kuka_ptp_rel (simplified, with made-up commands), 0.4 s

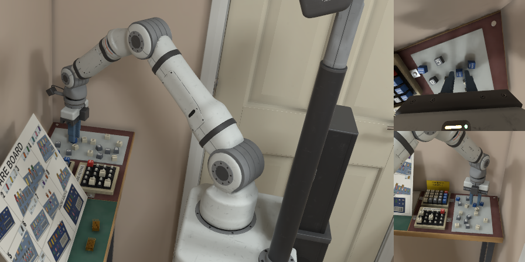R joints 33 51 83 0 47 -25, 589 -338 24, 0 0 -100, -13 -99 0, 24. Torso joints 535. Base. Camera 120 1109 977, 4 -86 -51, -98 -12 13

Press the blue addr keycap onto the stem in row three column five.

PTP_REL {A1 -0.01, A2 0.72, A3 -0.05, A4 0.00, A5 -0.69, A6 0.01}
